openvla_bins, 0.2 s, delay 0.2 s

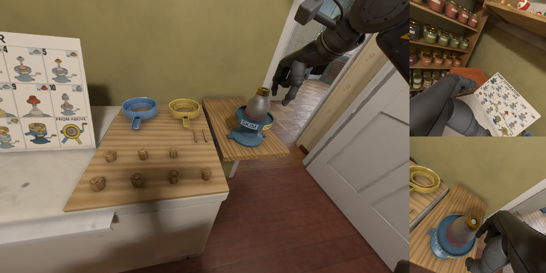R 212 -118 390, -10 75 65, -11 -66 74, 28, tips 15 13 124, 15 69 124, 7 44 74, -10 40 66, -21 39 59. L -353 -37 -157, 2 -21 98, 99 13 1, 96, tips 15 12 123, 21 -106 124, 4 -106 125, -13 -107 122, -28 -104 102. Base. Head -20 24. Camera 331, 10 -76 -64

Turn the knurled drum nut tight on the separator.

114 126 128 128 128 128 89 128 128 128 128 129 128 128 128 128 128 128 128 128 128 128 129 128 127 128 128 128 255 128 128 128 128 128 128 128 128 128 128 128 128 128 128 128 128 128 128 128 128
